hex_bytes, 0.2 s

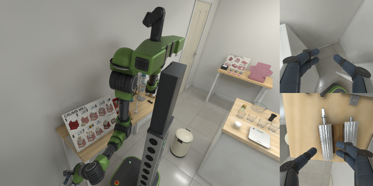R 287 910 1508, 0 100 0, -89 0 46, 45, tips 0 -32 145, 12 30 147, -12 30 147. L -295 857 371, -59 77 -25, -39 0 92, 32, tips 0 25 145, 12 -24 146, -12 -24 147. Base. Camera 981, 6 53 84, 99 -11 0

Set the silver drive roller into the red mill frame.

8257FD8E4800800800A3D800800800800800800800800800800800800800800800BEF800800800800800800800800800800800800
